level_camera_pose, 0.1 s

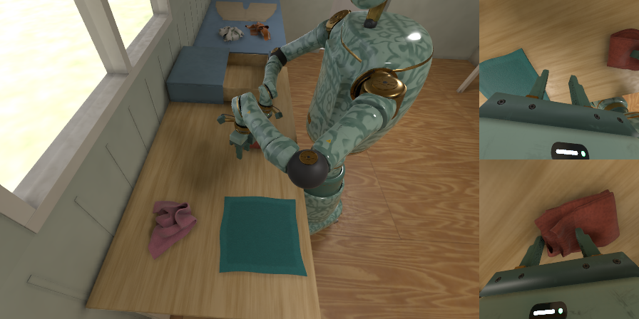R 114 790 827, -10 98 -17, -54 -19 -82, 62. L 25 655 574, -1 100 0, 56 1 83, 41. Base. Camera 813, 1 77 63, 100 -2 0
R528698457490598483446481418062 L506664394499600500556501583041 B500500500

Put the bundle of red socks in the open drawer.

R528698456490598483446481418063
